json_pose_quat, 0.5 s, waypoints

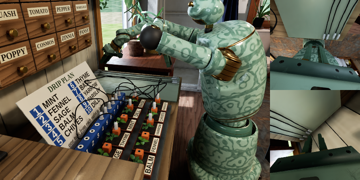R 779 -87 96, 63 -5 -77, 47 82 33, 21. L 375 -22 121, -30 0 -95, -24 -97 8, 21. Base. Camera 399 1019 463, 14 -89 -44, -99 -16 -1
{"right": {"position": [0.779, -0.087, 0.096], "rotation": [0.328, 0.290, 0.896, 0.079], "gripper": 0.021}, "left": {"position": [0.375, -0.022, 0.121], "rotation": [0.021, 0.981, -0.124, -0.150], "gripper": 0.021}, "base": [0.000, 0.000, 0.000]}

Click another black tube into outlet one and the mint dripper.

{"right": {"position": [0.846, -0.132, 0.045], "rotation": [0.397, 0.052, 0.916, -0.020]}, "left": {"position": [0.347, -0.074, 0.048], "rotation": [-0.017, 0.917, -0.058, -0.394]}}
